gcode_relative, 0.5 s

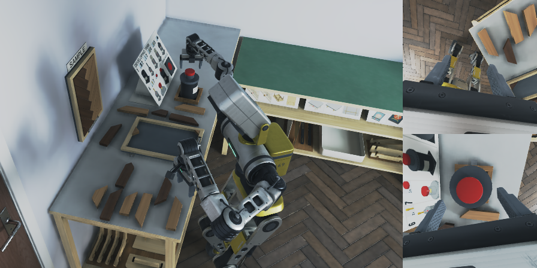R 21 -836 224, -6 -26 -96, -97 25 -1, 98. L 340 100 343, 0 0 -100, 26 -97 0, 69. Base. Camera 656 989 1506, -27 -68 -68, -95 32 6

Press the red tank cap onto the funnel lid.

T1 G91 G1 X2.0 Y44.8 Z36.3 A0.0 B0.0 C0.0 S109.6
